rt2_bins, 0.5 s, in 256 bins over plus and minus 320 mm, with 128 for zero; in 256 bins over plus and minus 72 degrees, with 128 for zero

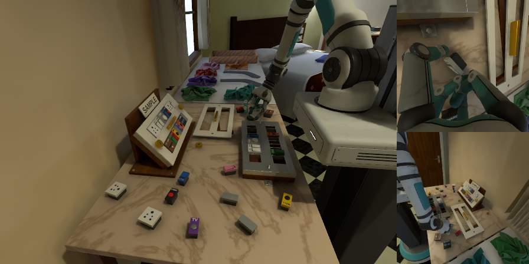R 291 -370 814, 47 25 -85, 48 -88 0, 50, tips 0 -55 146, -20 7 91, 13 18 146, -13 18 147, 14 4 117. Base. Camera 378 646 1294, 17 -84 -51, -98 -17 -5

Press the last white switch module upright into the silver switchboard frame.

0 130 129 124 128 128 128 180 128 130 128 128 128 128 128 127 128 128 127 128 128 128 128 128 128 128
